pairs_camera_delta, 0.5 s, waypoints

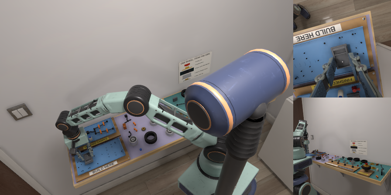R -313 298 1092, 12 71 70, -91 36 -21, 35. Base. Camera 1005, -11 -71 -70

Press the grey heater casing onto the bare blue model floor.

position x=-1 y=+9 z=+9 rotation rx=+0.0 ry=-0.4 rz=-0.4 grip=-11 | base forward=+0 left=+0 turn_left=+0.0
